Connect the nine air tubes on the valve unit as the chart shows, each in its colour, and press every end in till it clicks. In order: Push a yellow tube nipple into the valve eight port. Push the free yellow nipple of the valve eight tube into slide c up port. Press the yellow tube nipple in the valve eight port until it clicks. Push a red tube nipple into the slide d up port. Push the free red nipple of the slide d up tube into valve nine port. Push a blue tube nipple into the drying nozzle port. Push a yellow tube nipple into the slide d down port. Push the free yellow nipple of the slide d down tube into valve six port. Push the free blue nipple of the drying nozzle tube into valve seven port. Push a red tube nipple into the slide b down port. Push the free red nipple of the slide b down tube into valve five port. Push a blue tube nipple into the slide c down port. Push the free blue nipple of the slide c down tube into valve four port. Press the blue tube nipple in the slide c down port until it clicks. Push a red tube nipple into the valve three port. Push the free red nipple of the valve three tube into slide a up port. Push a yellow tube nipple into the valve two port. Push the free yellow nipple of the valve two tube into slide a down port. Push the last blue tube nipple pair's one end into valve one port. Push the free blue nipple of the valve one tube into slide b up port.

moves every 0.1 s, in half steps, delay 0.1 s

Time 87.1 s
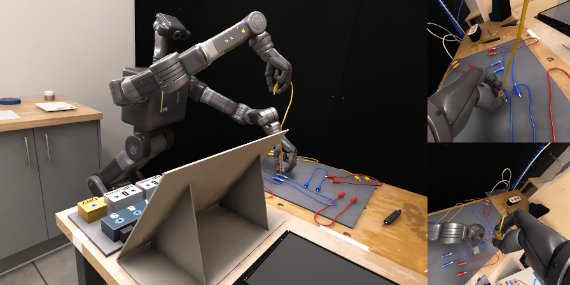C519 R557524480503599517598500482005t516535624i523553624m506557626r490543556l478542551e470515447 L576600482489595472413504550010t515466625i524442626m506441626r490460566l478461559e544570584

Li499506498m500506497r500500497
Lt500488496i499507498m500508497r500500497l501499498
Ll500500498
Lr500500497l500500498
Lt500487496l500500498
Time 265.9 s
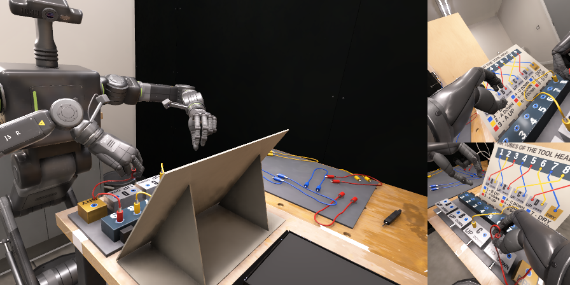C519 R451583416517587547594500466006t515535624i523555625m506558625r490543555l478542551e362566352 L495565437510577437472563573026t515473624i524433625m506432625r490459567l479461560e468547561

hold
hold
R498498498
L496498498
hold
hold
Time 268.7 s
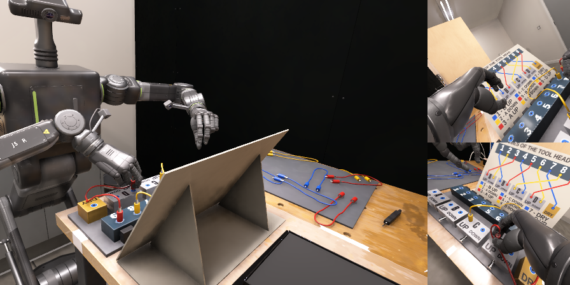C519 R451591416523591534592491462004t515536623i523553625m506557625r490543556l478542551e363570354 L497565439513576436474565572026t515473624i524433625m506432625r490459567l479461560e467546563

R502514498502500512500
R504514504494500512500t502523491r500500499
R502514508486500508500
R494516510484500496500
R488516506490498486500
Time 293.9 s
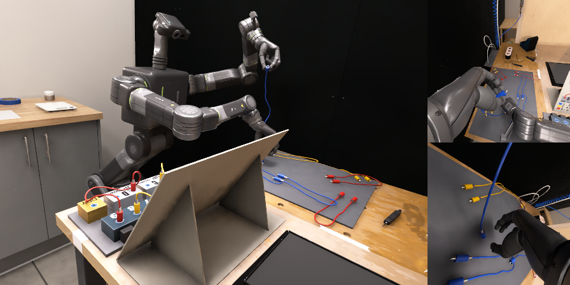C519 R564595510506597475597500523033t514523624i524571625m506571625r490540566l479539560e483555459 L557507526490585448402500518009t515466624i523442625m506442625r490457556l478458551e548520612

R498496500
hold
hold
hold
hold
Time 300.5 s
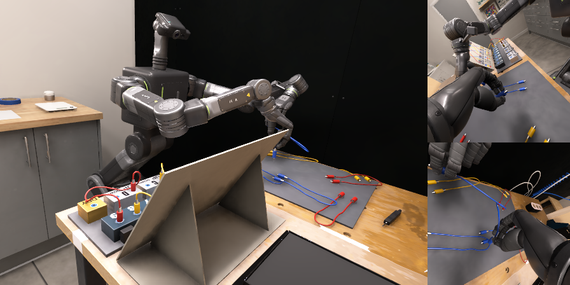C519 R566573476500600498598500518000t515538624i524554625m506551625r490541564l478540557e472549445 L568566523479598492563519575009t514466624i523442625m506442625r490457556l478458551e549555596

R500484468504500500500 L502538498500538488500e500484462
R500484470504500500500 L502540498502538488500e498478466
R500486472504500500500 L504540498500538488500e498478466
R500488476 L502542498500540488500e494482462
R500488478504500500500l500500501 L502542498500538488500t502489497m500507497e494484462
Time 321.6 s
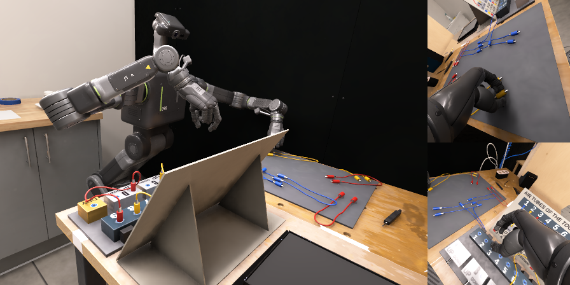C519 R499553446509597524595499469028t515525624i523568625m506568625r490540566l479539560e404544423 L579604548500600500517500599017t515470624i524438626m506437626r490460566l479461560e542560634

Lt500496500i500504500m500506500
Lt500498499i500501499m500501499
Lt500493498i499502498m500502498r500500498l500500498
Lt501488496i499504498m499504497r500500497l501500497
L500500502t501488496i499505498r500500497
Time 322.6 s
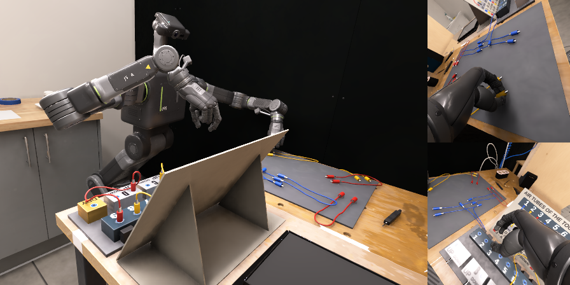C519 R499552446509597524595499469028t515525624i523568625m506568625r490540566l479539560e404544423 L579604548500600500517500599009t515466624i524443625m507442625r490460561l479460555e542560634

Li499506498r500499497l500499498
hold
hold
Rt500497500i500503500m500503500 L498466502m499505498r499499499l500499498
L496430500500498500500
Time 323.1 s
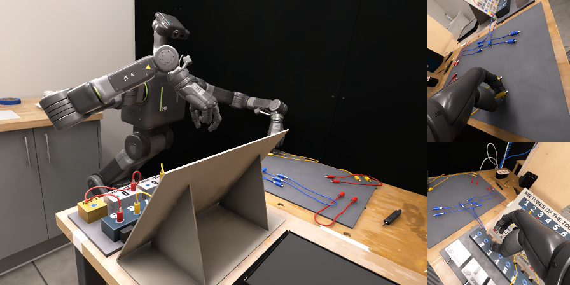C519 R499552446509597524595499469028t515525624i523568625m506568625r490540566l479539560e404544423 L579604548500600500517500599009t515467624i524443625m507442625r490459557l479459553e542560634

Rm500503500 L494400494498490506500
L492390488496482512500r500498499
L490388482496476516500
L488386480496474516500
L488388480496472518500e512456486
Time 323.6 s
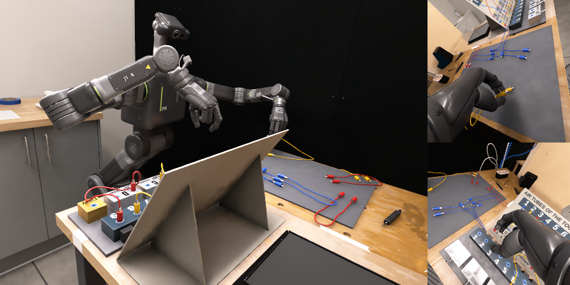C519 R499552446509597524595499469034t515522624i523571625m506571625r490540566l479539560e404544423 L577582546493600497506503600009t515467624i524443625m506442625r490457556l478458551e544553633

L488388480494472518500e510454488
L488388480494472520500e510456482
L486388480494472520500e508454482
L486388480494470520500e508454478
L486390482494470518500e506454480
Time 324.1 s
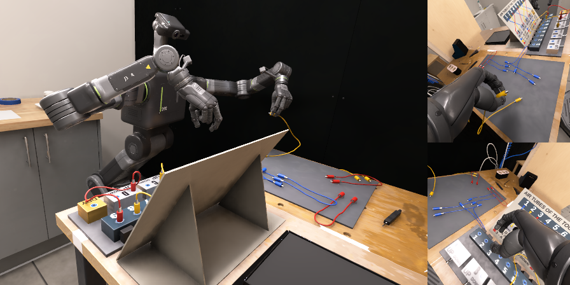C519 R499552446509597524595499469034t515522624i523571625m506572625r490540566l479539560e404544423 L574553540478597490481506598009t515467624i524443625m506442625r490457556l478458551e547542629

L486390482494470518500
L486390482494470518500
L486394482494472518500
L488402482496474516500
L488412484496478516500
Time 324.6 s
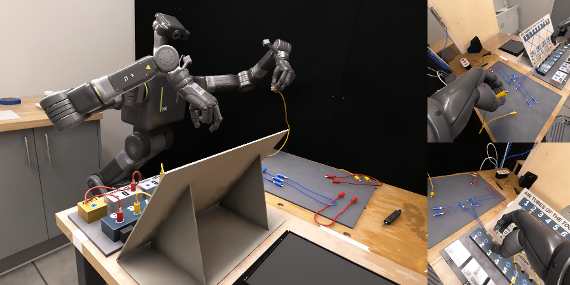C519 R499552446509597524595499469034t515522624i523571625m506572625r490540566l479539560e404544423 L570526534467592478455505589009t515467624i524443625m506442625r490457556l478458551e548530623

L490424488496480514500
L490436490496482512500e494458484
L492444492496484508500
L492450494498488508500
L494456496498490506500
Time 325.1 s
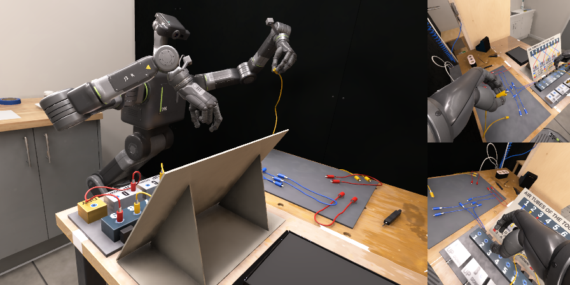C519 R499553446509597524595499469034t515522624i523571625m506572625r490540566l479539560e404544423 L568507530461586469440501580009t515467624i524443625m506442625r490457556l478458551e547519617

L496464496498494504500
L498468500
L498464502
L498454504
L496440504
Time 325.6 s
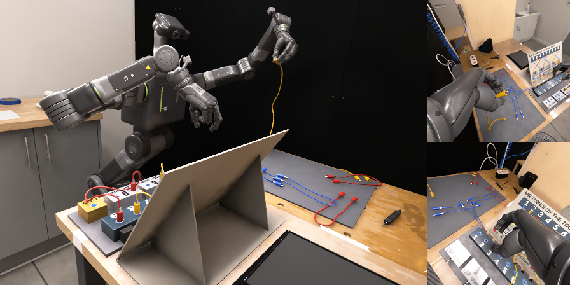C519 R499553446509597524595499469034t515522624i523571625m506572625r490540566l479539560e404544423 L567498529459585466436500577009t515467624i524443625m506442625r490457556l478458551e545513613

L496432502
L496434502
R502498506500498500500 L498446502
R518506526496490494500 L498458502
R537514552494480488500 L496468500
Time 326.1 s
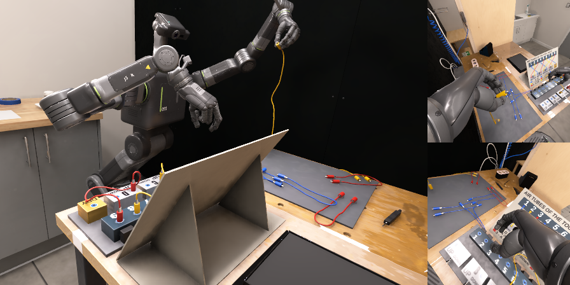C519 R499553446508597524595499469034t515522624i523571625m506572625r490540566l479539560e405544423 L567483529459585466436500577009t515467624i524443625m506442625r490457556l478458551e541502605

R551522573492474482500 L494480498
R559524583490470478500 L492488494
R563526587488468478500 L490494492
R563526587490468478500 L488494490
R561526587490468478500e564528507 L486492490
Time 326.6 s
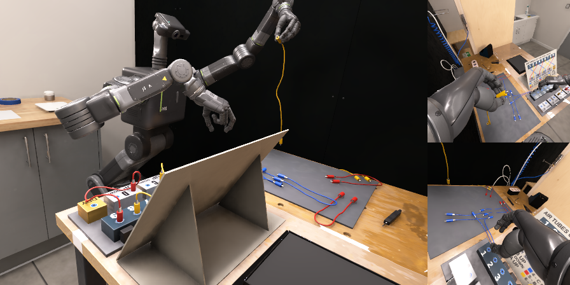C519 R512558462517596520598484492034t515522624i523571625m506572625r490540566l479539560e416549423 L565478527459585466436500577009t515467624i524443625m506442625r490457556l478458551e539498601

R561528587490468476500 L486490488
R563526587490468476500 L486490488
R563528587490468478500 L486492488
R565526587490470478500 L488492490
R565524587490472480500 L488492490
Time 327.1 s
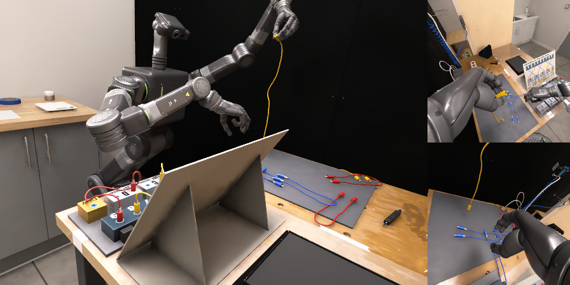C519 R529566484530594518592466522034t515522624i523571625m506572625r490540566l479539560e434558426 L562477524459585466436500577009t515467624i524443625m506442625r490457556l478458551e538497599

R559516579492480484500 L488492490t502488496i498506498
R553508569496486490500 L488494492
R541504556 L490494494
R530500542e544500521
R516498522 L494496498e496494502
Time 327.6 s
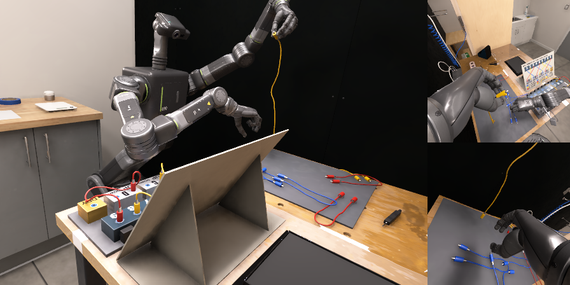C519 R544570503537591518582459539034t515522624i523571625m506572625r490540566l479539560e453564435 L560476521459585466436500577009t515466624i523443625m506442625r490457556l478458551e538496597

hold
R498496500
hold
hold
hold
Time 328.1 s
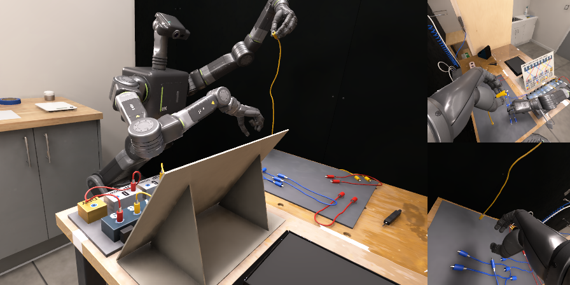C519 R546570506538591518582458538034t515522624i523571625m506572625r490540566l479539560e456563436 L560475521459585466436500577009t515466624i523443625m506442625r490457556l478458551e537495598

hold
R500498498
hold
R498498498
hold
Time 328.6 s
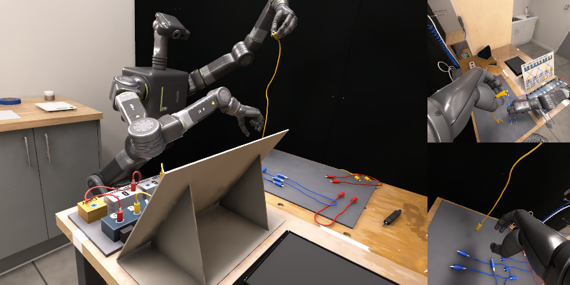C519 R547570506538591518582458538034t515522624i523571625m506572625r490540566l479539560e456563436 L560476521459585466436500577009t515466624i523443625m506442625r490457556l478458551e537495598

hold
hold
hold
hold
hold
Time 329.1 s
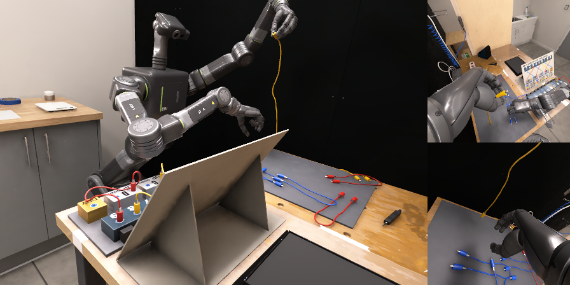C519 R547570505538591518582458538034t515522624i523571625m506572625r490540566l479539560e455563436 L560476521459585466436500577009t515466624i523443625m506442625r490457556l478458551e537495598

hold
hold
hold
hold
hold
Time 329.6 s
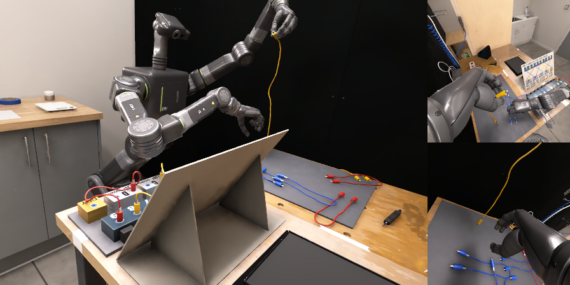C519 R547570505538591518582458538034t515522624i523571625m506572625r490540566l479539560e455563436 L560476521459585466436500577009t515466624i523443625m506442625r490457556l478458551e537495598

hold
Lt501489497m500504498
hold
hold
hold
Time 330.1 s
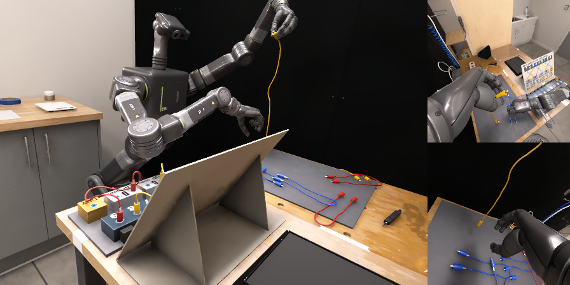C519 R547570505538591518582458538034t515522624i523571625m506572625r490540566l479539560e456563436 L560476521459585466436500577009t515466624i523443625m506442625r490457556l478458551e537495598

hold
hold
hold
hold
hold
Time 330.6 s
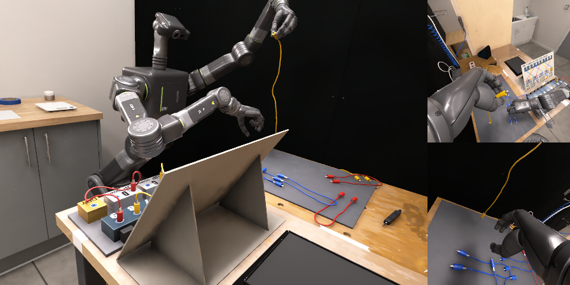C519 R547570505538591518582458538034t515522624i523571625m506572625r490540566l479539560e456563436 L560476521459585466436500577009t515466624i523443625m507442625r490457556l478458551e537495598

hold
hold
hold
hold
hold
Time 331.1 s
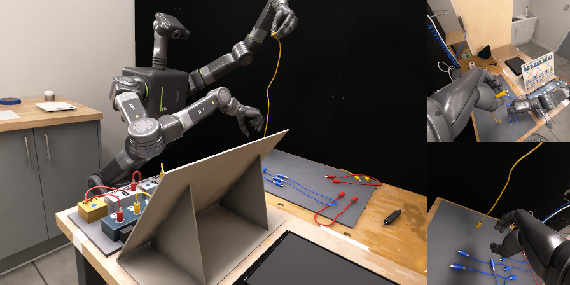C519 R547570505538591518582458538034t515522624i523571625m506572625r490540566l479539560e456563436 L560476521459585466436500577009t515466624i523443625m507442625r490457556l478458551e537495598

hold
hold
hold
hold
hold
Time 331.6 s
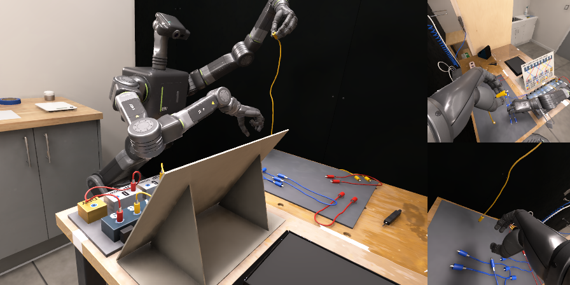C519 R547570505538591518582458538034t515522624i523571625m506572625r490540566l479539560e456563436 L560476521459585466436500577009t515466624i523443625m507442625r490457556l478458551e537495598

hold
hold
hold
hold
hold
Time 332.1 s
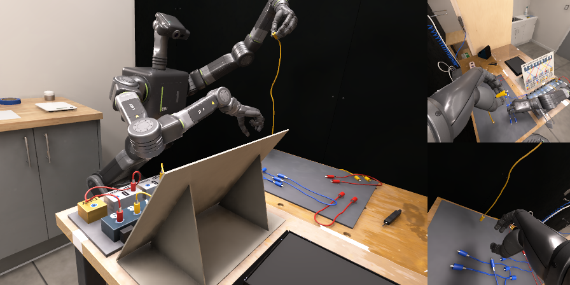C519 R547570505538591518582458538034t515522624i523571625m506572625r490540566l479539560e456563436 L560476521459585466436500577009t515466624i523443625m507442625r490457556l478458551e537495598

hold
hold
hold
hold
hold
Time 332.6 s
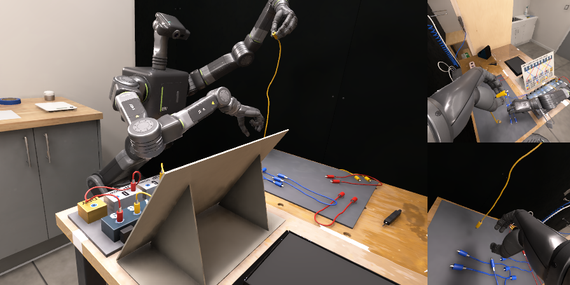C519 R547570505538591518582458538034t515522624i523571625m506572625r490540566l479539560e456563436 L560476521459585466436500577009t515466624i523443625m507442625r490457556l478458551e537495598

hold
hold
hold
hold
hold
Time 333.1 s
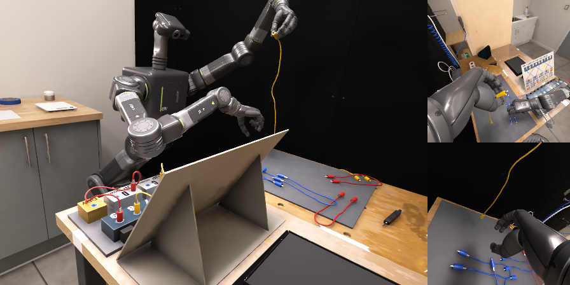C519 R547570505538591518582458538034t515522624i523571625m506572625r490540566l479539560e456563436 L560476521459585466436500577009t515466624i523443625m507442625r490457556l478458551e537495598

hold
Lt500488496
hold
hold
hold
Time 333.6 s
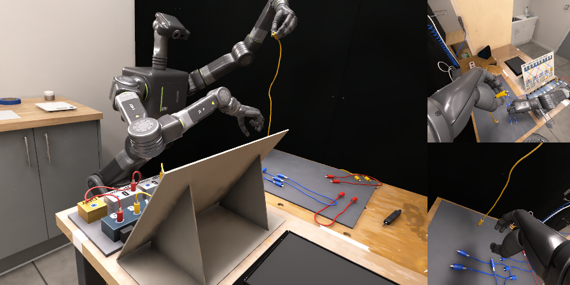C519 R547570505538591518582458538034t515522624i523571625m506572625r490540566l479539560e456563436 L560476521459585466436500577009t514466624i523443625m507442625r490457556l478458551e537495598

hold
hold
hold
hold
hold
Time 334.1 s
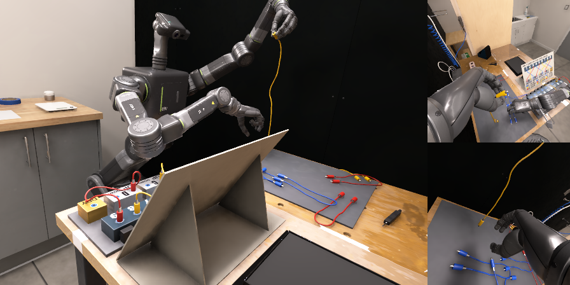C519 R547570505538591518582458538034t515522624i523571625m506572625r490540566l479539560e456563436 L560476521459585466436500577009t514466624i523443625m507441625r490457556l478458551e537495598

hold
hold
hold
Lt502489497m499505498
hold
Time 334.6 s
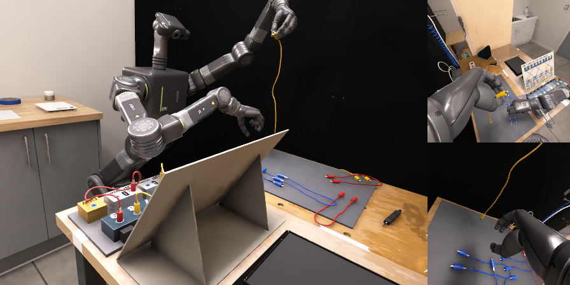C519 R547570505538591518582458538034t515522624i523571625m506572625r490540566l479539560e456563436 L560476521459585466436500577009t514466624i523443625m507441625r490457556l478458551e537495598

hold
hold
hold
hold
hold
